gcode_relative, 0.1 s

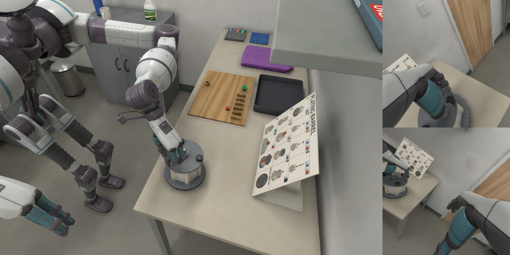R 515 -496 340, 0 0 -100, 100 0 0, 119, tips 21 -14 152, 30 130 154, 6 130 155. L 700 -158 177, -1 -1 -100, -92 39 1, 32, tips 21 -31 153, 34 -84 154, 9 -84 154. Base. Camera 915 -585 844, -20 65 -73, 96 27 -2

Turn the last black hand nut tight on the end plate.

T2 G91 G1 X0.2 Y0.5 Z-0.3 A-0.2 B-0.1 C10.6 S32.4
